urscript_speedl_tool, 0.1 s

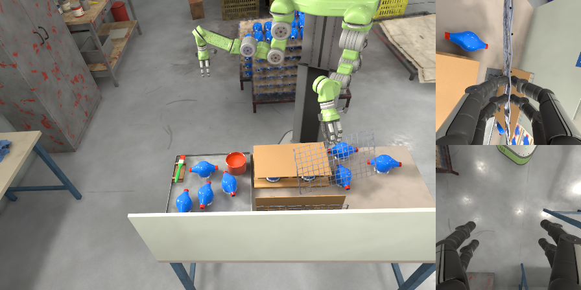R -215 1112 1742, 0 100 0, 1 0 -100, 111, tips 19 -64 146, 18 64 147, -18 64 147, -18 -64 147. L 406 1054 956, 13 78 -62, 17 -63 -76, 0, tips 18 8 146, 18 -6 146, -18 -6 146, -18 9 146. Base. Camera 1396, -9 73 68, 99 12 0

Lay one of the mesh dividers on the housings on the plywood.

speedl(in_tool([-0.001, 0.015, -0.002, 0.00, 0.00, 0.00]), a=5) # right
rq_move(28) # right
set_thumb([0.000, 0.000, 0.000]) # right
set_index([0.000, 0.000, 0.000]) # right
set_middle([0.000, 0.000, 0.000]) # right
set_ring([0.000, 0.000, 0.000]) # right
speedl(in_tool([-0.004, 0.006, 0.017, 0.00, 0.00, 0.00]), a=5) # left
rq_move(255) # left
set_thumb([0.000, 0.000, 0.000]) # left
set_index([0.000, 0.000, 0.000]) # left
set_middle([0.000, 0.000, 0.000]) # left
set_ring([0.000, 0.000, 0.000]) # left
set_base([0.007, 0.005, -0.02])
